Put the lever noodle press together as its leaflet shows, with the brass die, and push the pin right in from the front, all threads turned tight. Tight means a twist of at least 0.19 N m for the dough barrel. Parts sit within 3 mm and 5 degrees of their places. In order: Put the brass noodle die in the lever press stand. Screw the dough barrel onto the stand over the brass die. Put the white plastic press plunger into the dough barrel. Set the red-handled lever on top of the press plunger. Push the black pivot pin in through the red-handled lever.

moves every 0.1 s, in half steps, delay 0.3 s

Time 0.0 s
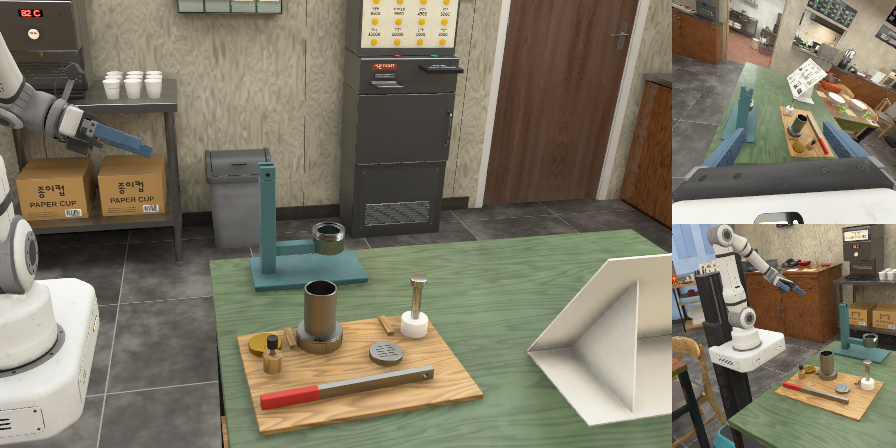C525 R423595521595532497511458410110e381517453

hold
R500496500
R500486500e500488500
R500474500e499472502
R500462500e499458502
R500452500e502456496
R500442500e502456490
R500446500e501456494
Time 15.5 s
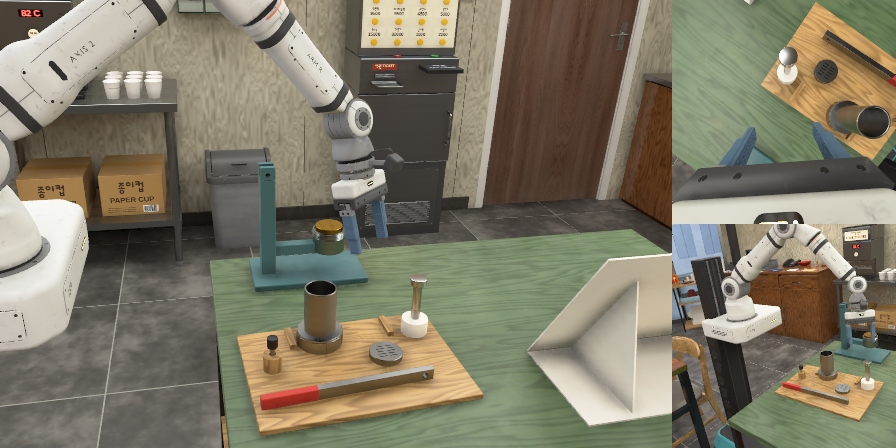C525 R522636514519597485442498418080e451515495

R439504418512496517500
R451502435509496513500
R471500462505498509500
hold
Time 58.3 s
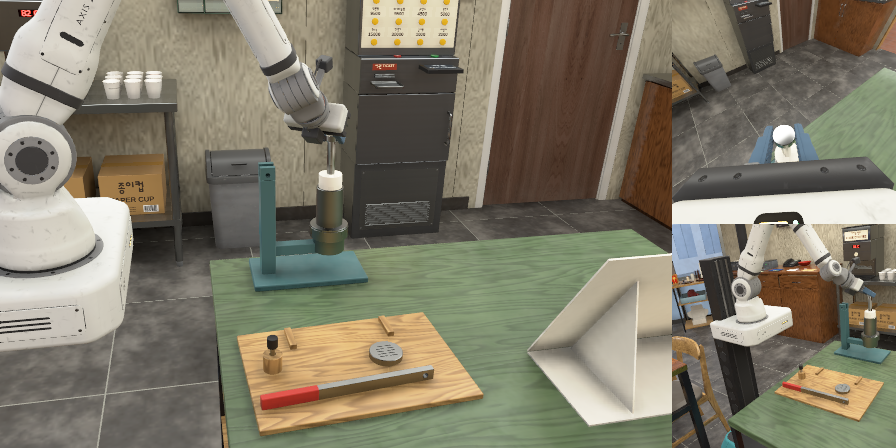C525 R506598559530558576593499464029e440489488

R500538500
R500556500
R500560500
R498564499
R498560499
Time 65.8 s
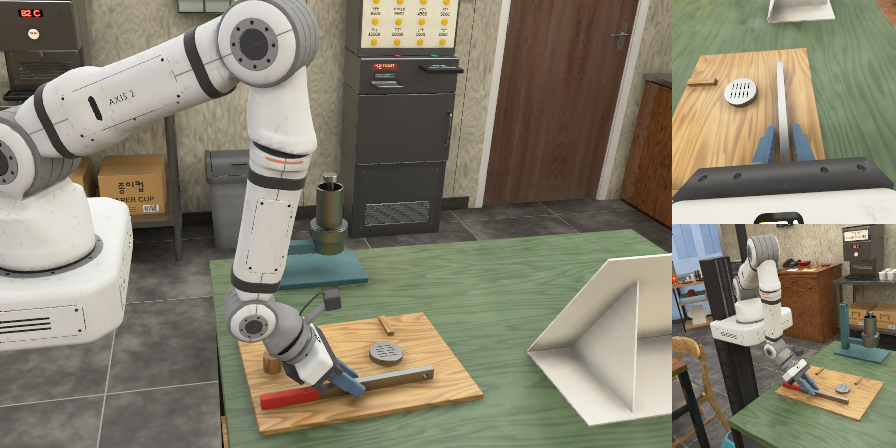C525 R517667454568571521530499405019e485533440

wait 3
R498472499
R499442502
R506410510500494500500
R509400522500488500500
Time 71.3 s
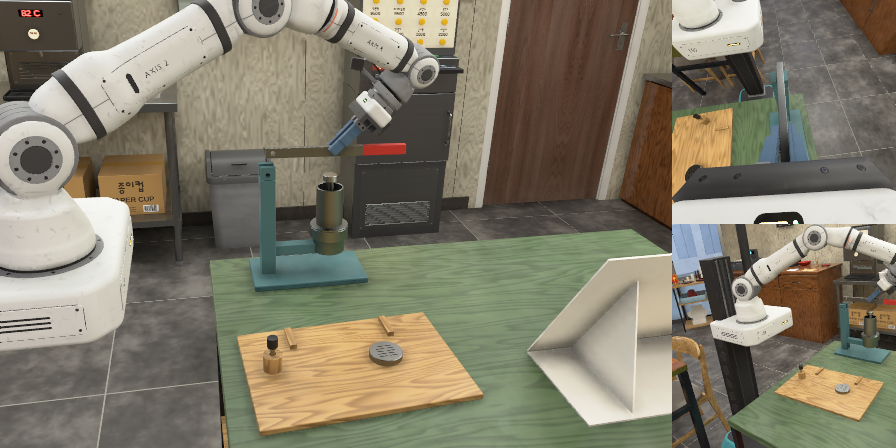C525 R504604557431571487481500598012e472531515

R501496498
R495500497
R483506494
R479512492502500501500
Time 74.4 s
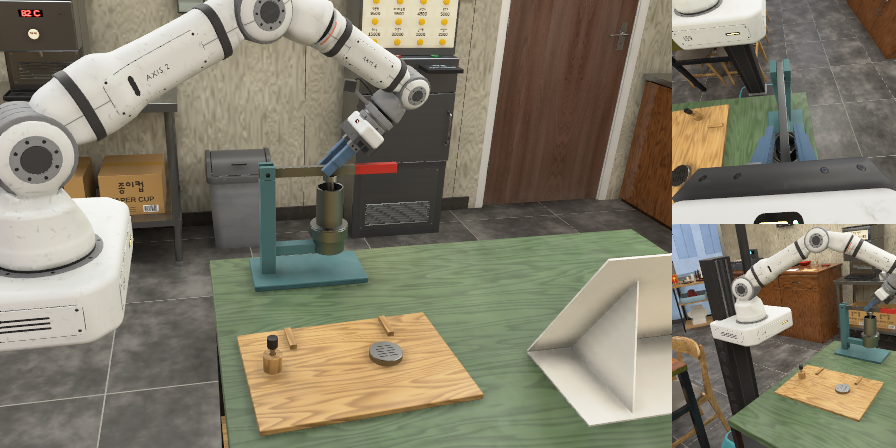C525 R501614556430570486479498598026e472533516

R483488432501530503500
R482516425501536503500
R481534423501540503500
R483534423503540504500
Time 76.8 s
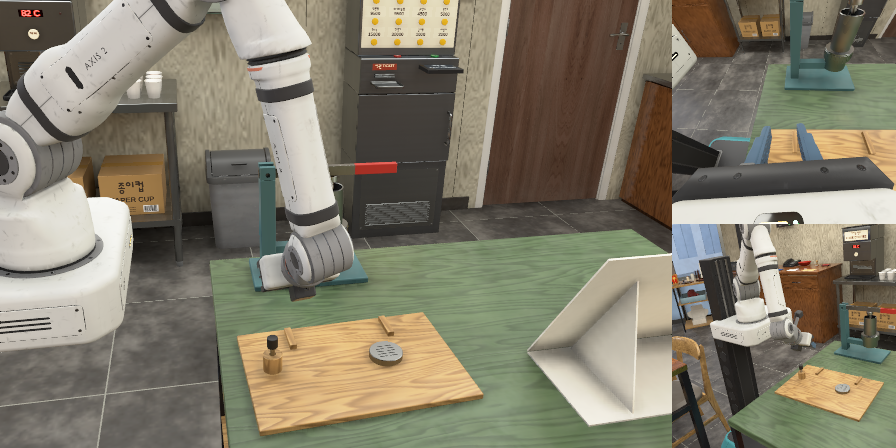C525 R486636478477561575595498531036e472512442

R495516464
R500506487500506500500
hold
R499498502498500499500
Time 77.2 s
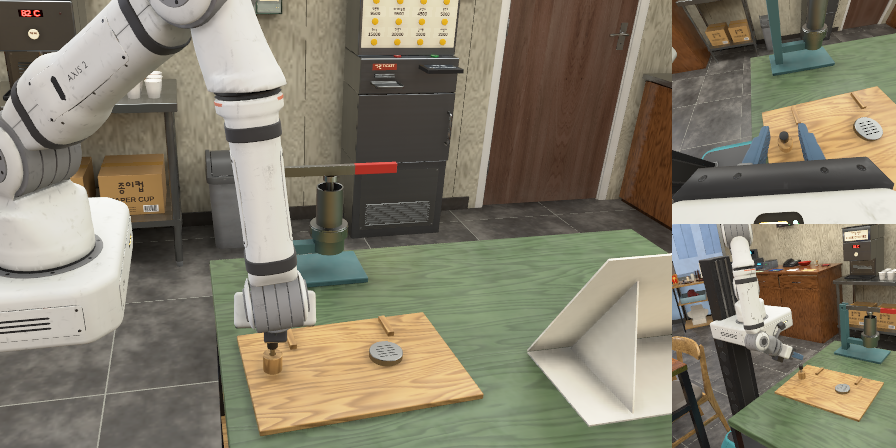C525 R484642463494560580600500507040e469517426

hold
hold
R498514514500500500491
R497530530
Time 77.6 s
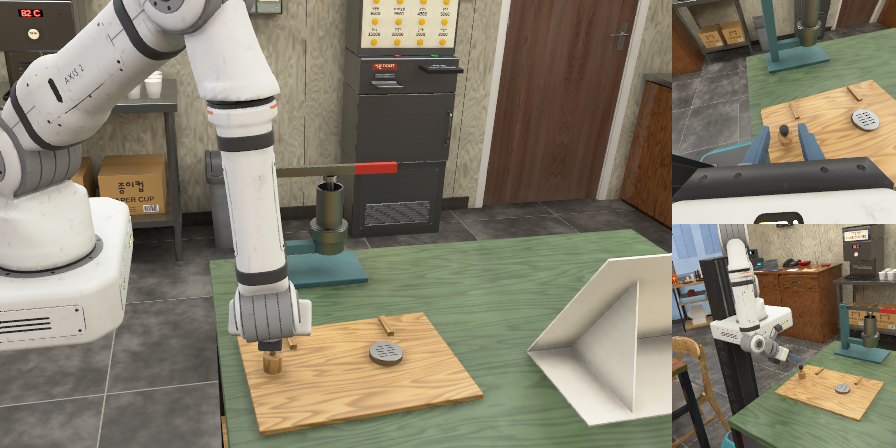C525 R484643461496560580600500505040e468517424

R496542538
R496544536
R497542525
R497534516
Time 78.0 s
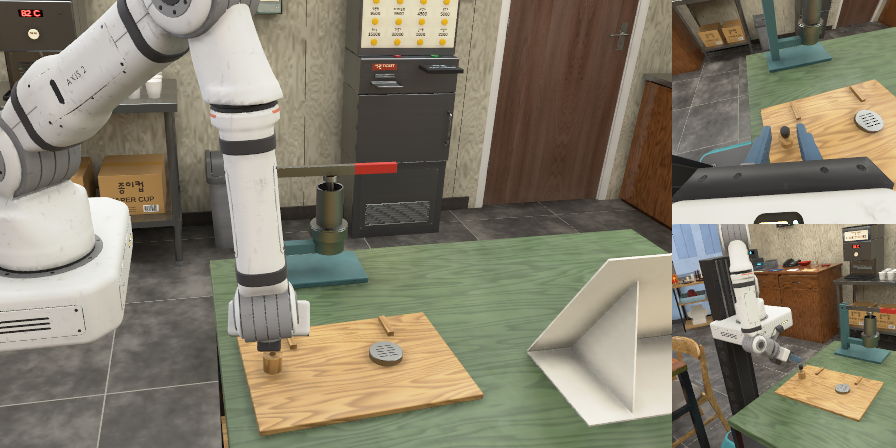C525 R483646464496561580600500505031e471519425

R499520506
hold
hold
R500500500500500500469
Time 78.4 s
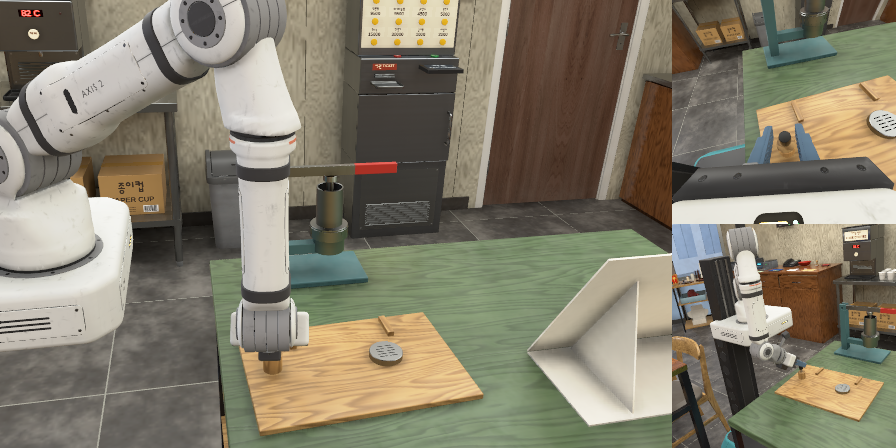C525 R483654469496560580600500505031e477526427

hold
hold
hold
hold
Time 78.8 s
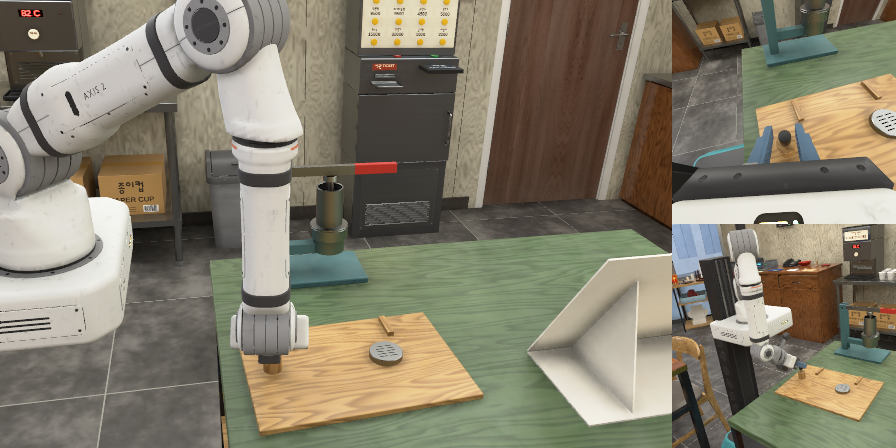C525 R483655469496561580600500505031e477527427

hold
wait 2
R500474500
R500446500
R499416502
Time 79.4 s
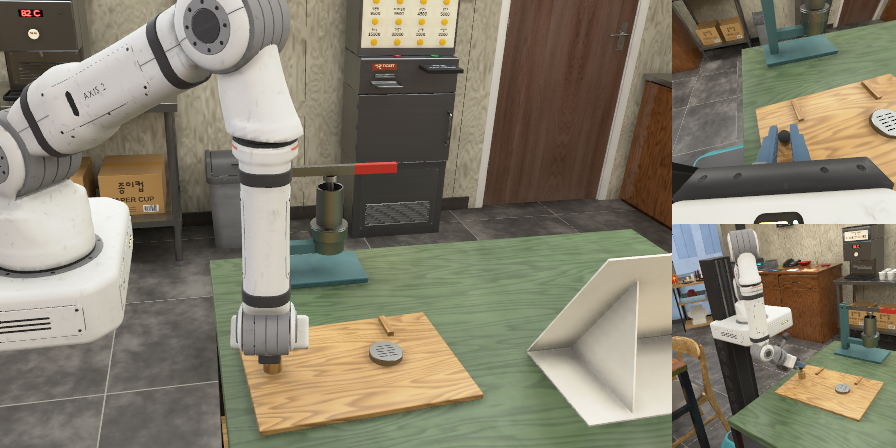C525 R483655469496561580600500505016e477527427

R497402512496498498500
R497404534490498498500
R492420558481498498500
R489440579475498497500
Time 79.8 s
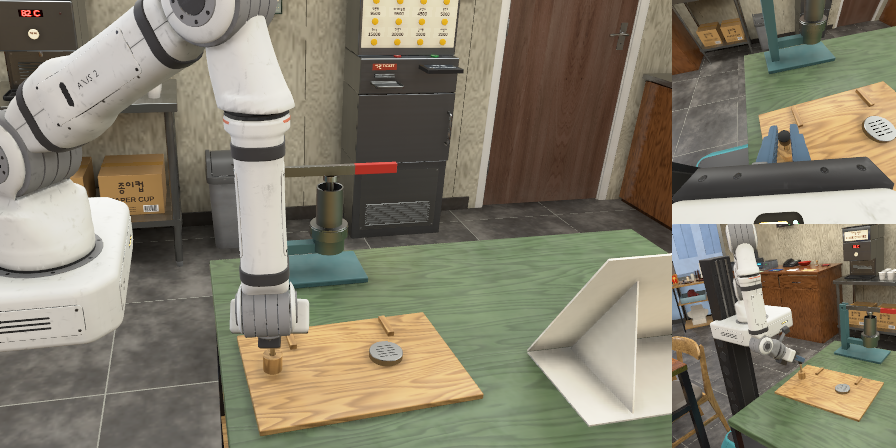C525 R483646469496561579600500505016e472519429

R488456592470496497500
R485464597467496495500
R487464598467496495500
R486464595467498495500
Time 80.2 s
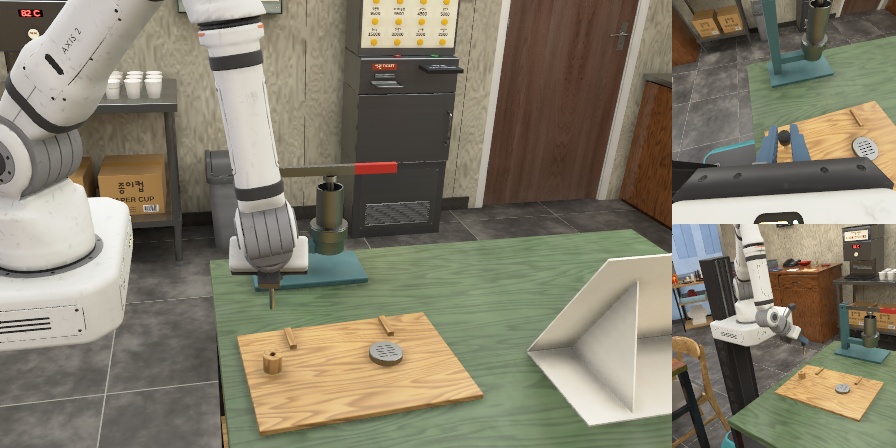C525 R482629480496570571600499506016e459499446

R489464594467496495500
R489464594465496495500
R489462594465496495500
R488460596464498496500
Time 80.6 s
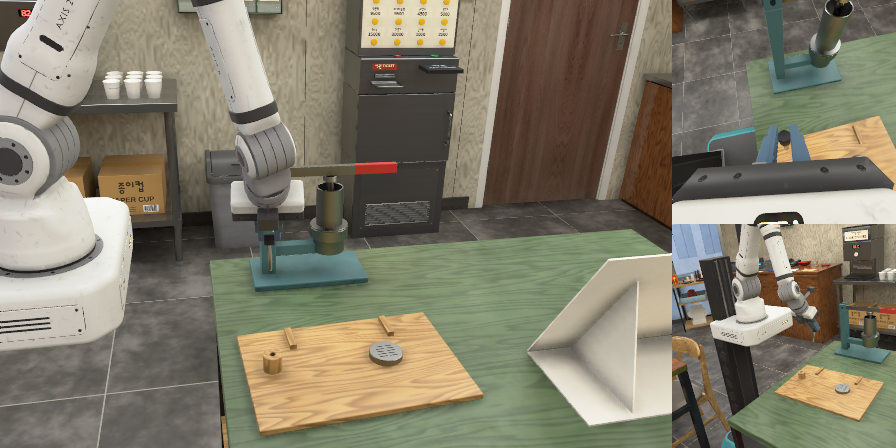C525 R479622499497585553600498509016e444487467

R489460594466498497500
R489462594466498497500
R489462594467498495500
R489462594465498495500
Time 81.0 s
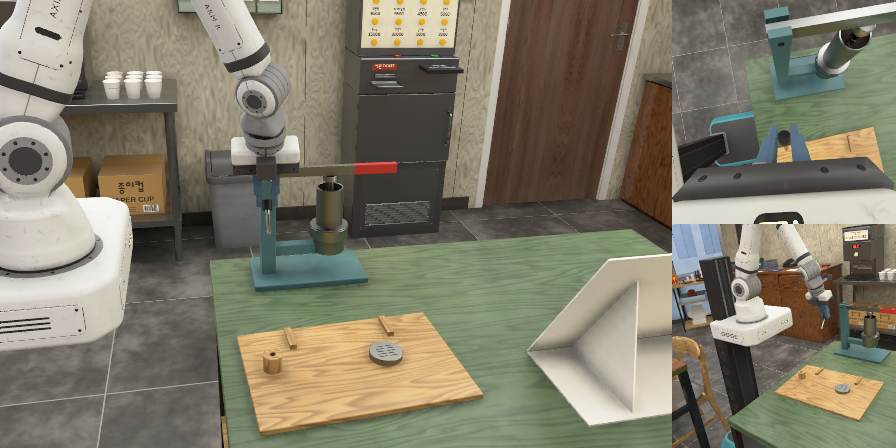C525 R476615518498595530599498513016e429482479

R489460594465498495500
R487460593464498496500
R487462593466498497500
R488468592466498497500
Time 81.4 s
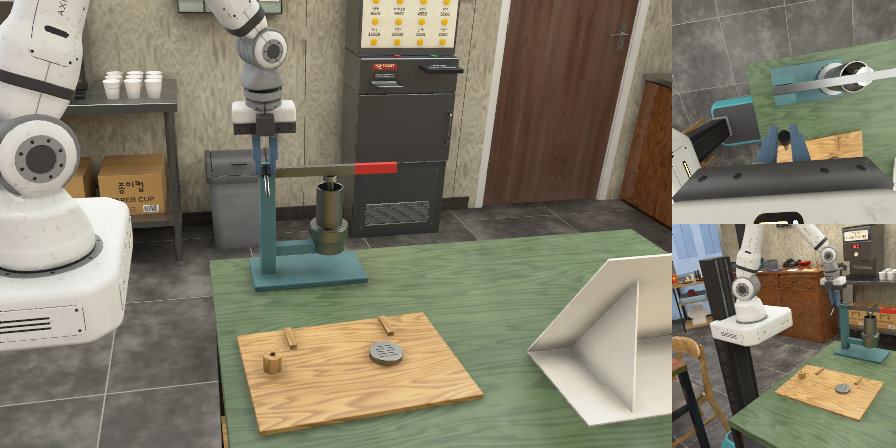C525 R473607538501600506599498516016e425483489

R489476590465496495500
R489500579464496496500
R490526564462496496500
R492556545462498496500
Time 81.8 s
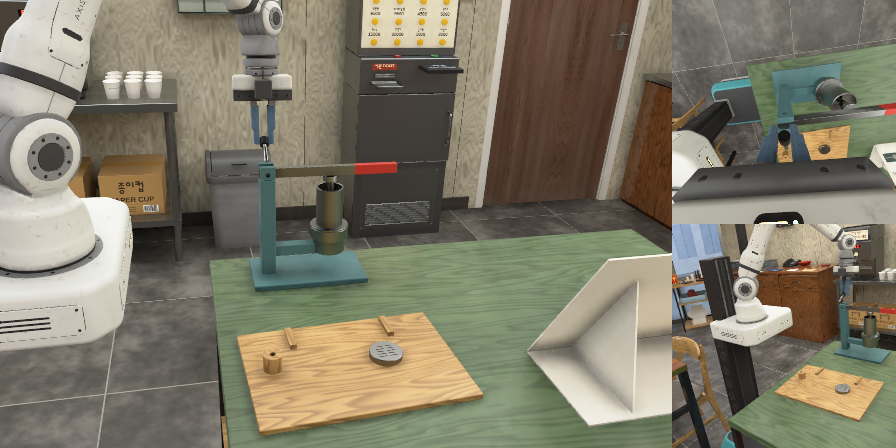C525 R471599556503598481598500518016e426489505

R494574531464496496500
R495574520469496496500
R496560514475496497500
R497534507486498498500
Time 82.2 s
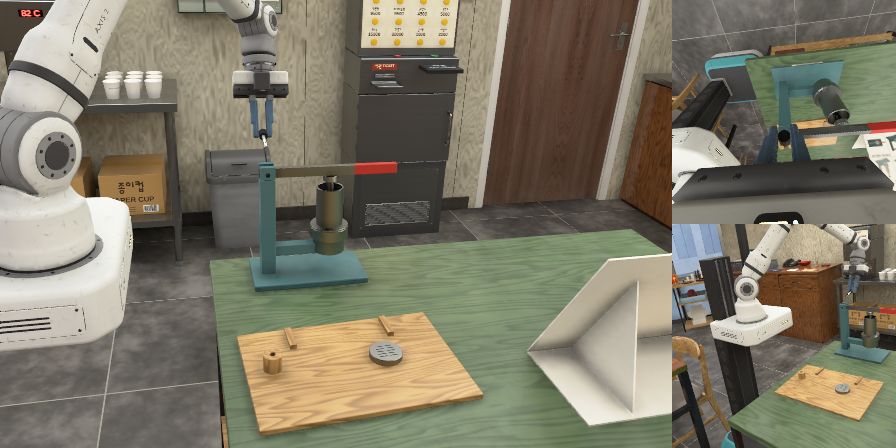C525 R469603570507590456598502520016e429502525

R499514502
hold
hold
hold
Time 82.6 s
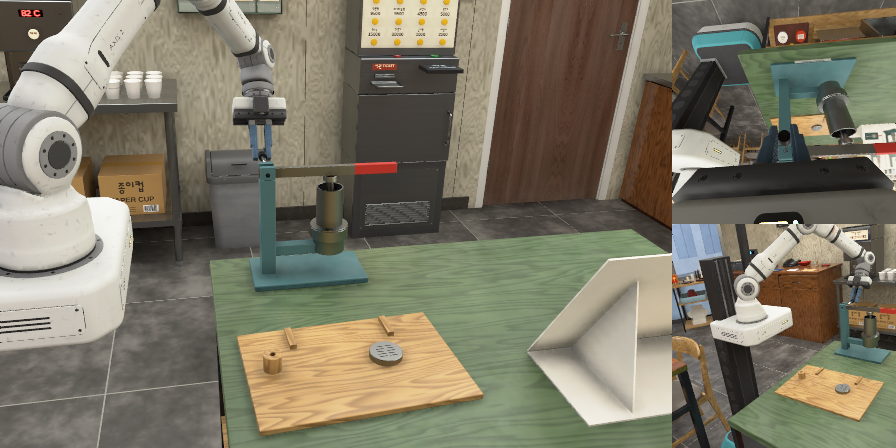C525 R468615573510580441598504522016e431516538

R499500497
R499500493
R501500489
R501500487
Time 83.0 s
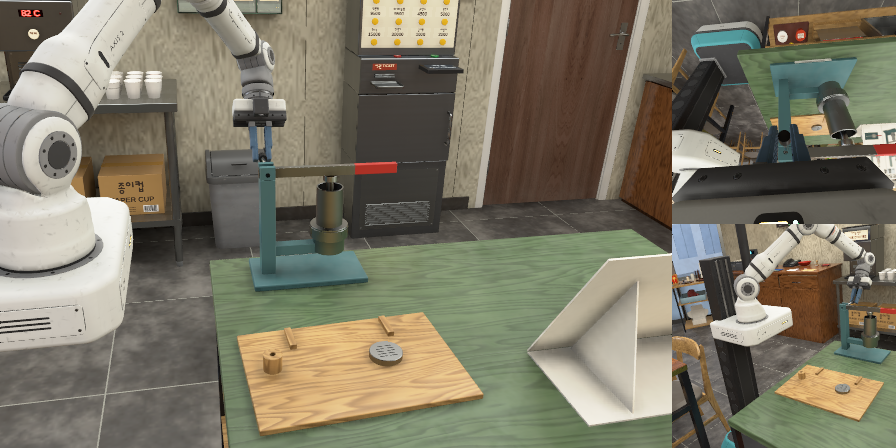C525 R468616573510580441598504522016e431516538

R501500487
R501500489
R501500489
R501500487
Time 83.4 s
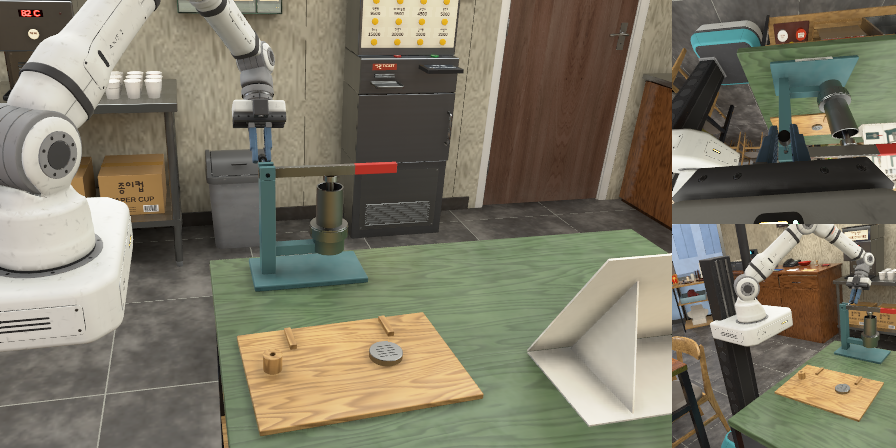C525 R468616571510580441598504522016e431515537

R501498487
R501498487
R503500488
R503500488
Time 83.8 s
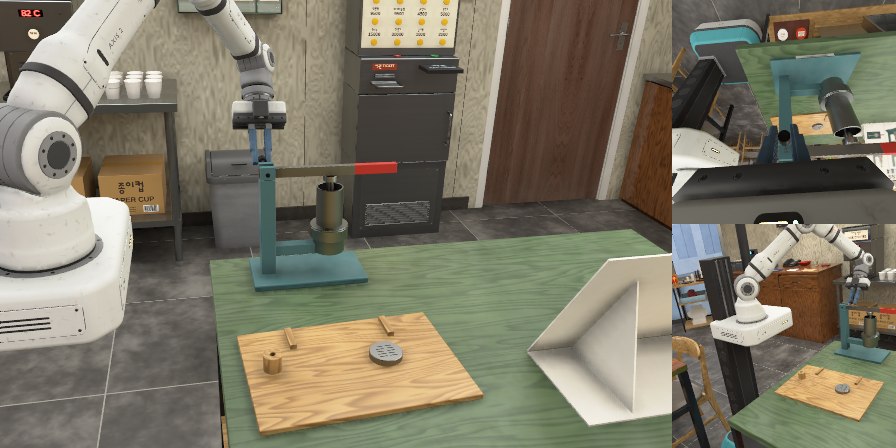C525 R468616569510580441598504522016e431514536

R502500490
R501500489
R501500487
R501500487
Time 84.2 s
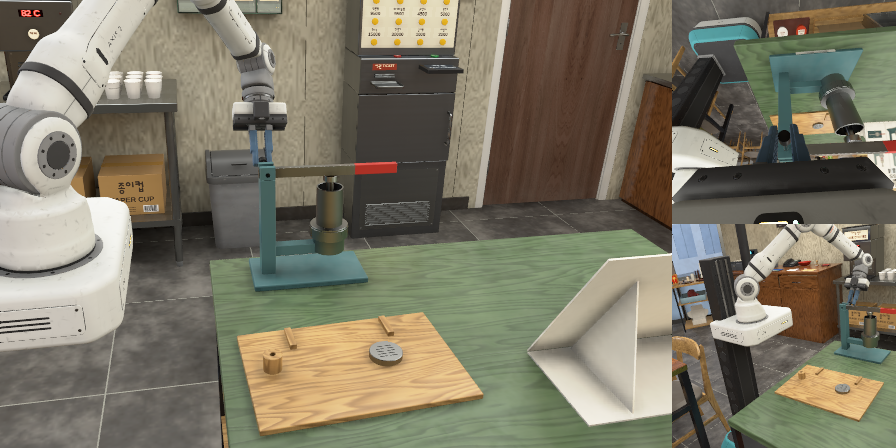C525 R469616567510580441598504522016e431513535

R503500488
R503500488
R503500488
R503500488
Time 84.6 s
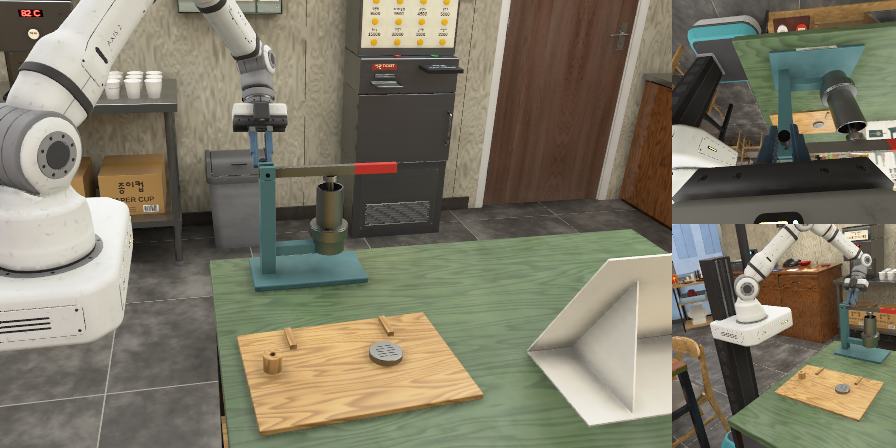C525 R469616564510580441598504522016e431512533

R503500488
R503500488
R503500488
R503500488
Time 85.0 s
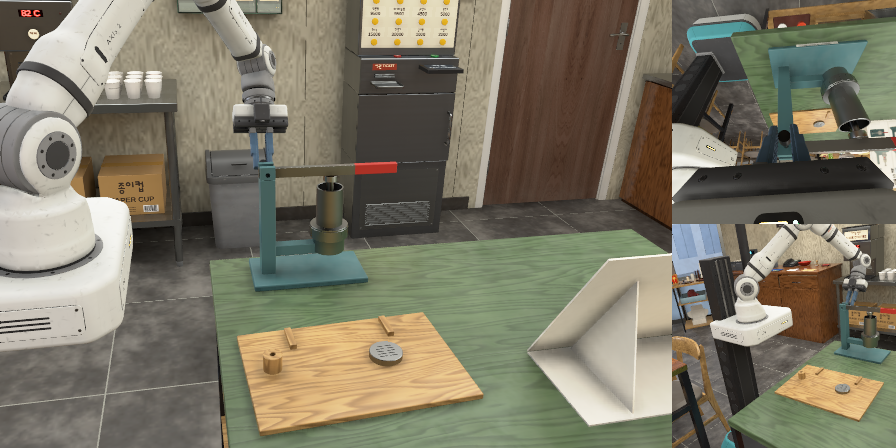C525 R470616562510580441598504522016e432511532

R503500488
R503500488
R503500488
R503500488
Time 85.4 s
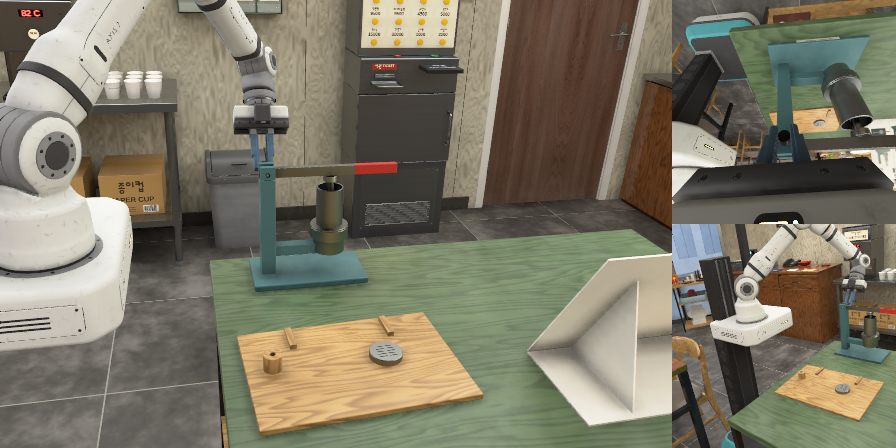C525 R470616560510580441598504522016e432510531

R503500488
R503500488
R504500486
R501500498500500500500
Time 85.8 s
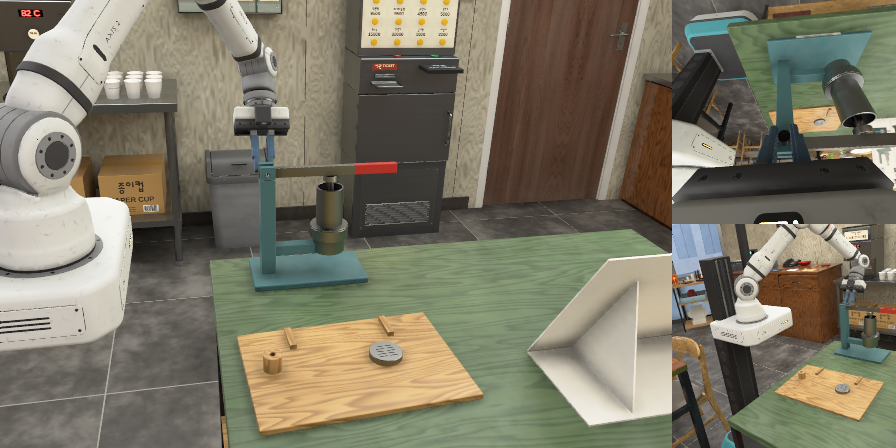C525 R471616558510580441598504522016e432509530

hold
hold
hold
hold
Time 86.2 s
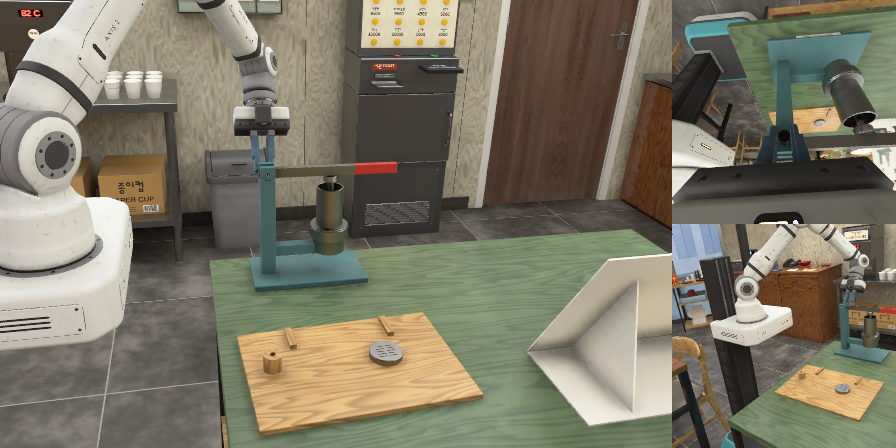C525 R471616557510581442598504522016e432508529

hold
R501500498500500500520
hold
hold
hold
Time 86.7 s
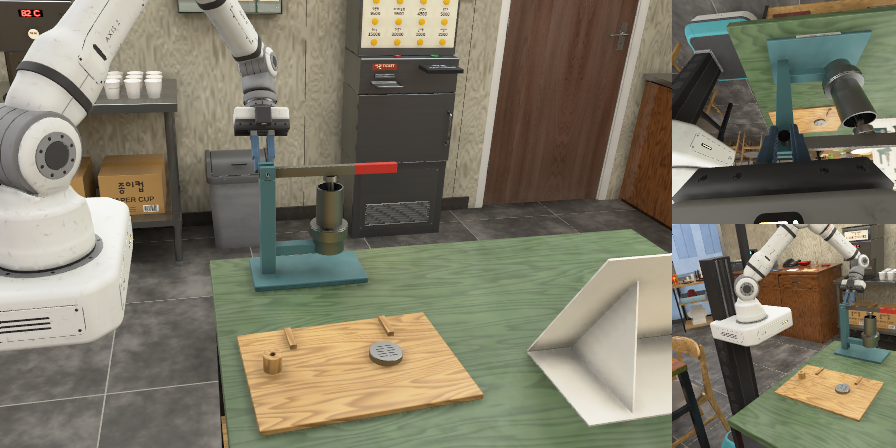C525 R471616557510580441598504522016e432508530

R499498502
R498486514
R494474532500500500503
R489458552
